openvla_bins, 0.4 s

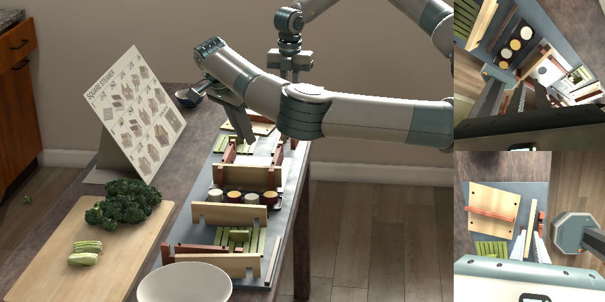R 190 -138 2265, 5 90 43, 94 10 -32, 18. L 49 -36 1922, 33 73 60, -61 -32 72, 23. Base. Camera 976, -5 -90 -44

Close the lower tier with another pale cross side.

128 129 128 128 128 128 37 126 125 123 142 87 92 45 128 128 128
